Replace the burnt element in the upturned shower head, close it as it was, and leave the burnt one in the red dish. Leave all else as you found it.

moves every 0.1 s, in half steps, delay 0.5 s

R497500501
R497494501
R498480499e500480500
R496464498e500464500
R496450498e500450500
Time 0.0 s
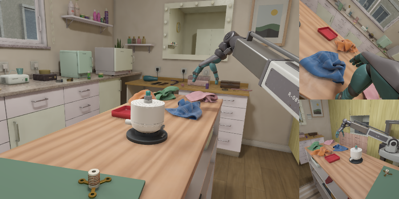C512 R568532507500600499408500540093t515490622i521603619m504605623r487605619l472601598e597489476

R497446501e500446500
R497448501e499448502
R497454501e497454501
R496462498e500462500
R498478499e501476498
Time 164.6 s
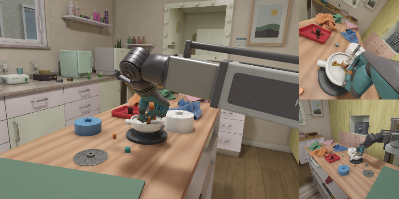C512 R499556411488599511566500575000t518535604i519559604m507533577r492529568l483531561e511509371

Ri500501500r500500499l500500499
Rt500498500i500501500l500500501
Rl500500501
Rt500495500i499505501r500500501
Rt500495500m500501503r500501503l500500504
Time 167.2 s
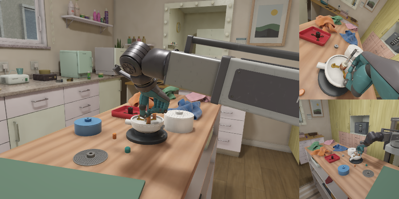C512 R498552411487599511566500575000t517539604i520553603m506536587r491532579l482533571e511506371

R501530503
hold
hold
R502526505t499497504i499502502
Rt500499503i500499501m500500499r500499498l501500499
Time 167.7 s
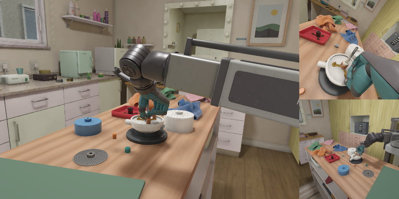C512 R498554410487598512566500575000t518542601i520553602m507536587r491532579l482533571e511508370

R500524504t500503502i500497500m500498496r500499496l501499496
R500514504t500503502l502499496
R500502504r500499497
R502494505t500499503i500501502m500500499l501500500
R501488503t499494504i498508503m500501502r500500501l500501502
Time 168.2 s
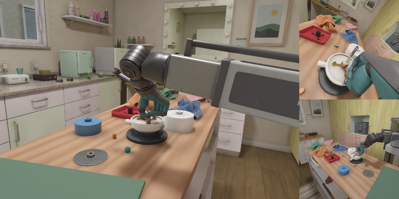C512 R498555410487598512566500575000t518541599i520552600m507536587r491532579l482533571e511509370

R501488503t499492502i498512503m500501503r500501503
Rt500491503i498511503m500501503l500501502
R499508502m500501502l500500502
R500518500t501497501
R500522500l500500502
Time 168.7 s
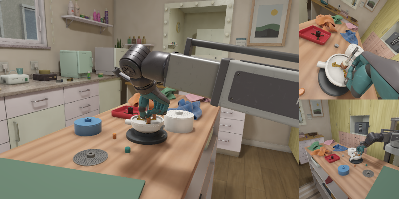C512 R499554411487599511566500575000t518541602i520553602m507534583r491530575l483531567e511508371

R499518502
R499512502
hold
hold
Rt499502500i500498500
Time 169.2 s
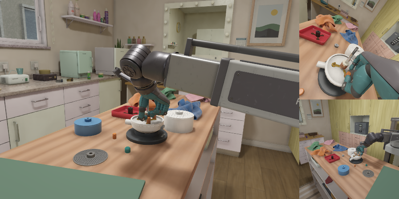C512 R499555411487599511566500575004t518531605i518565605m507536586r491531578l482532569e512508371

Rt500505499i501495499
hold
Rt500504500i501495499
Rt500497500i501495499
Rt500498500i500499500
Rt500501498i500498498m500500499r500499497l500500499
Rt500502499m500498496r500499496l501499497
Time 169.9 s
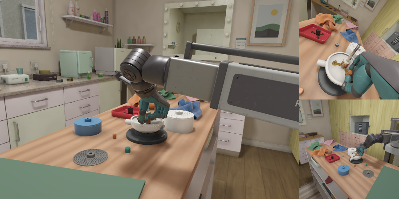C512 R499556411487599511566500575002t518533604i518563605m507536586r491532579l482532570e512510371

Rt500503499i500497499l501499496
Rm500498496r500499496l501499496
R499498502m500499496r500499496
Rr500499496l501500498
Ri501497498m500500497r500499496
hold
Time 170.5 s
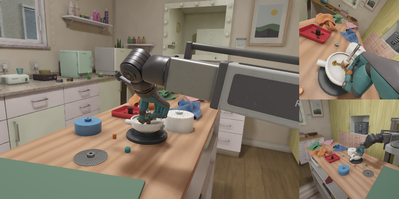C512 R499557411487599511566500575000t518534603i519559604m507536585r491531577l482532569e512510371

hold
hold
R500500500t500500499i500499499r500500499
R500502500t499500500i499500500r500500501
Rt500499500i500501500r500500501
Rt500499500r500500499
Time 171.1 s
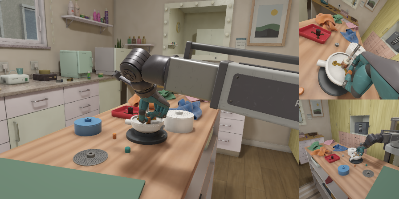C512 R499556411487599511566500575000t518535604i519559604m507534579r492529572l483531563e512510371

Rt500498500i500501500r500500499
Rt500498500i500501500
Rt500495500i499505501m500500501
Rt500493500i499509501m500501503r500501502l500500502
Rt500495500r500501503l500500504
Ri499504500m500501503
R499498502m499502505r499501503
R499480502r499501502l500501503
R499458502
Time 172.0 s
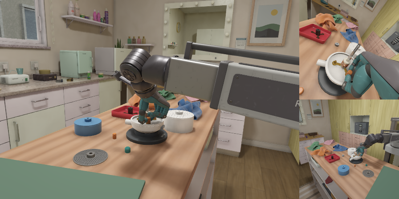C512 R499557411487599511566500575001t518532604i519562605m507534579r492529572l483531564e512510371

R497430501499498497500m500500502r500500501
R492408502498494495500l500501502
R485398503497488489500m500500501
R478404502495480484500
R471430503495474479500
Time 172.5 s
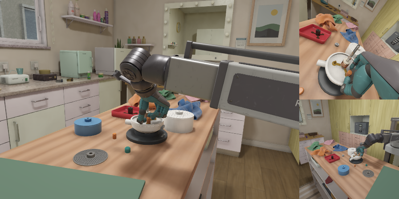C512 R499555411487599511566500575011t518527604i517569605m506536585r491531577l483531568e512509371

R469458504494470477500
R467484503495470475500
R467498503495470475500
R467512503494470477500
R467520503494470477500
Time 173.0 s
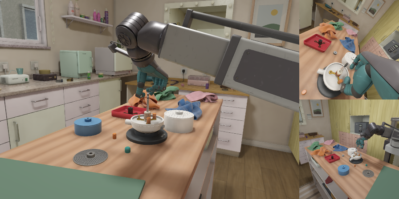C512 R496533411493599508559497580011t518527604i517569605m506536587r491531579l482532570e508490371

R467530503495470475500
R467536503495470475500
R468540501494470477500
R468544501494470477500
R468550501494470477500
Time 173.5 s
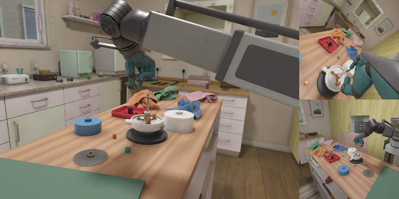C512 R489528411513599505535491593011t518527604i517569605m506536587r491531579l482532570e498487371

R468556501494470477500
R468560501494470477500
R468562501494472477500
R470568500493472478500
R473570499494474481500
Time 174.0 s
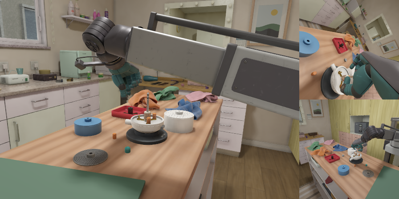C512 R481537411534594507506491599011t518527604i517569605m506536587r491531579l482532570e489496370

R482560499496482486500
R490544501
R498526504
R501514503500500500500
hold
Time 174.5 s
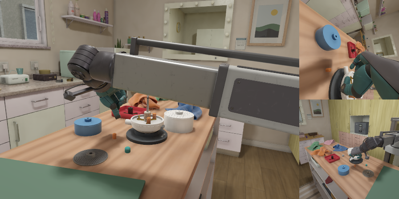C512 R474553411551585514479497598011t518527604i517569605m506536587r491531579l482532570e481510369

R500502500
hold
hold
hold
R498514499
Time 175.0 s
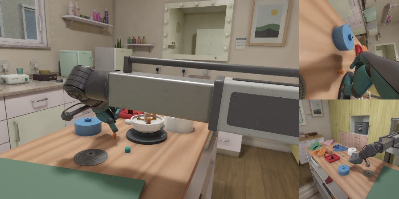C512 R471563411555582517471501596011t518527604i517569605m506536587r491531579l482532570e478520369

R496526498t500502500i500498500
R496530498t500505500i501495499
R498524499
R500518500i501495499
R499512502i501495500
Rt499501500i500496500
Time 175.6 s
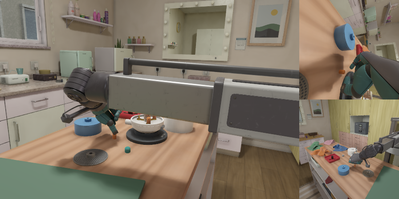C512 R471565411555582517471501596011t518527604i517569605m506536587r491531579l482532570e478521368

Rt500502500i500496499
Rt500503500i500495499
Rt500504500i501495499
Rt500504500i501496499
Ri501495499
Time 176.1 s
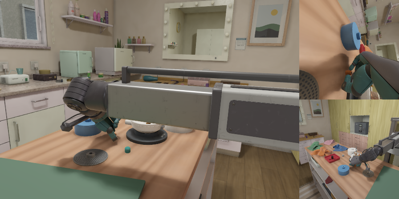C512 R471570410555582517471500596002t518532604i519562605m506536587r491531579l482532570e478526368

Rt500501499i500498499r500500499
Rt501503497i501496497m500499496r500499496l500500498
R502498501t501505496i501496496m500498496l501499496
R504482502t501504497i501496497m500498496r500499496
R510460507t500502498m501498496r500499496l502499496
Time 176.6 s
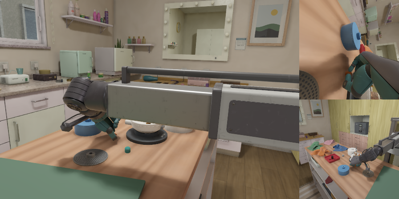C512 R471570410555582517471500596000t517535605i519557604m506536587r491531579l482532570e478526368

R525438518500504500500i500496498m501498496r500499496l501500496
R542422527500508500500m500499496r500499496l501499496
R558418536500512500500m500499496r500499496l500500497
R567422540498514499500t500501498r500499496
R570440542499514497500i501497498m500500497r500500496
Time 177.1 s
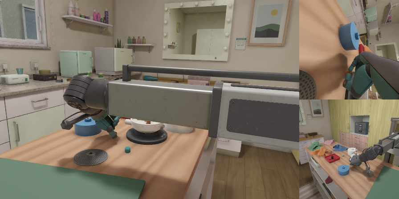C512 R471568410555582517471500596000t518536604i520557604m506534583r491530575l483531566e478524368

R565462540501514498500t499501498
R541496524l500500501
R515520510
R499526502m500500501
R497516501
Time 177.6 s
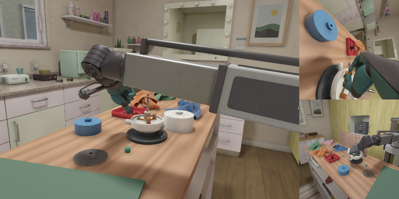C512 R484548418556582511479501598000t518536604i519557604m507533577r492529570l483531561e487508375

R499508502
hold
hold
hold
hold
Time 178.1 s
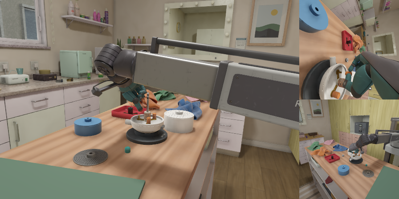C512 R492549422557582509484501599000t518536604i520557603m507533576r492529569l483531561e493507380

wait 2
R496504498498500499500
R495510497496500498500
R494514499
R496516500
R497518501
R500518500
R500514500
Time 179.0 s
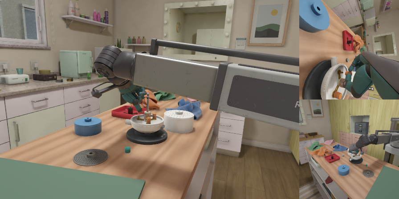C512 R491550422558581508484501599000t518536604i520557603m507533576r492529569l483531561e493508380

R499510502
hold
R501502503
hold
hold
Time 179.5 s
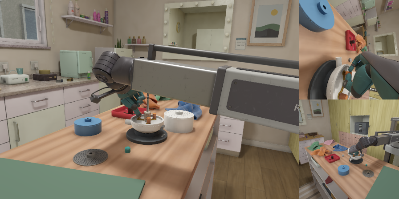C512 R491554422558581508484502599000t517536604i520557603m507533576r492529569l483531561e492512380

Ri500498500r500500499
Rt499500500i500500501r500500501l500500501
Rt500499500i500501500r499500500l500500499
Rr500500499l500500499
Rt500498500i500502500r500500499l501500500
Rt500498500l500500501
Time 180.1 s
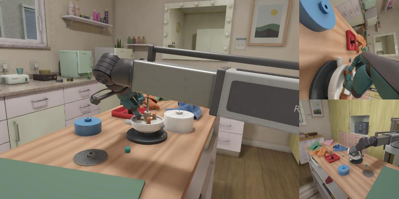C512 R491555422558581508484502599000t517536604i520557603m507533576r492529569l483531561e492513380

Rt500494500i499505501r500500501
Rt500496500i499507501m500501505r500501503l500500502
Rt500498500m500502508r500501506l500500502
Ri499503501m500503508r500502507l500502508
R500496500m500502505
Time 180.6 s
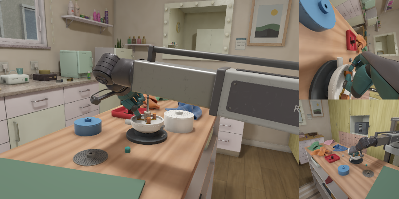C512 R491555422558581508484502599000t517535604i520558603m507533576r492529569l482531560e492513380

R502488501m499502503r500501503l500502507
R504484500502500501500t500503501i500497500r500500502l500501504
R507484499t500505500i500495499
R505488498502500501500m500500501
R502494501502500501500t500500499i500499499
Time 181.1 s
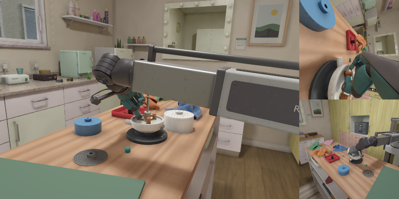C512 R491555422558581508484502599004t517530604i519565604m507535583r492530574l482531563e492513380

Rt501502498i501497498m500499498r500500497l500500499
Rt500499500i500499500m500500501r500500499l500500501
Rt500503501i500496500m500500501l500500501
Rt499503501i500496500
Ri501496499
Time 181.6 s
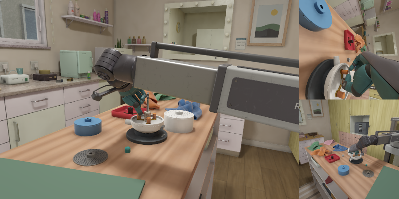C512 R492552422557582508484501599000t517534604i518561604m506536586r492531578l482532570e493510379

Rt500503500i501495499
Rt501503500
hold
R501502503t500503500
R501510503t500503500
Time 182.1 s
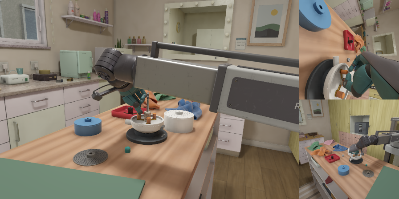C512 R492552422557582509484500599000t517537604i519557604m506536587r492531578l482532570e493510379

R500516500
R500522500t500503500
R499526502
R499530502
R497530501
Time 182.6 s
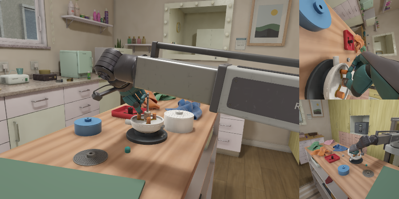C512 R492552422557582509484500599000t517540604i520553603m506536587r492531578l482532570e493510379

R496502503500500500500
hold
Rt502498500i500500501
Rt502502498i500497499m500500498r500500498l501500499
Rt502505496i501495497m500498496r500499496l501499496
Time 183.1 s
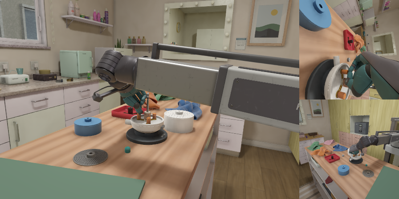C512 R492553422556582510484499599000t516542602i520553600m506536587r492531578l482532570e493511379

Rt502507496i501494496m500498496l502499496
R500510500499500497500t502505497i501496497m500498496r500499496l502499496
R500514500497500496500t501504498r500499497
R500510500t501502499i500499500m500499498
R500502500t501496501i499505502m500501502r500500501l500501502
R500498500t501490503i498511504m500501503r499501503
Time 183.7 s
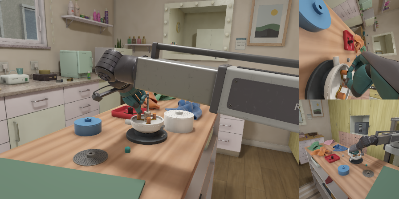C512 R492552422556582510484499599000t517542603i520553602m506536585r492531577l482532569e494511379

R500496500t501490501i498512504m500503505
R500504500t499490502i498509503m500501503r499501503l500501502
R499514502t500495501m500501502l500501502
R497520501l500501502
R497522501l500500502
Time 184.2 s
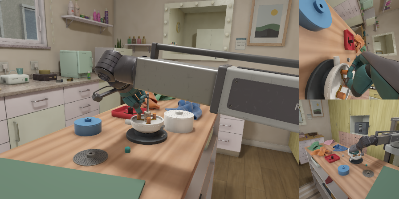C512 R492553422557582509484500599000t517542602i520553601m506534582r492530574l483531565e493511380

R497516501
Rl500500502
Rt500500499
Rt500503500i501498500
Rt500505500i501495500
